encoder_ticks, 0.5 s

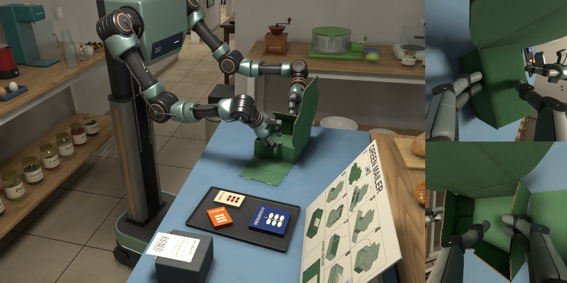R joints 26 -2 79 37 -80 92, 633 -79 82, 35 61 -71, 13 -78 -61, 20, tips 0 -19 146, 12 18 147, -12 18 146. L joints 36 6 58 58 -84 75, 646 111 90, 19 -79 -58, -28 -62 74, 54, tips 0 39 145, 12 -32 147, -12 -33 147. Torso joints 764. Base. Camera 978 -1244 734, -41 77 -48, 89 46 -3
2343,2026,2944,2464,1132,3097,20,0,-19,146,12,18,147,-12,18,146,2461,2119,2708,2711,1091,2899,54,0,39,145,12,-32,147,-12,-33,147,764,0,0,2048

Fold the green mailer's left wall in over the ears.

2343,2028,2930,2468,1137,3094,29,0,-19,145,12,32,149,-12,24,148,2419,2022,2842,2380,1094,3025,45,0,34,145,12,-27,146,-12,-28,146,763,0,0,2048
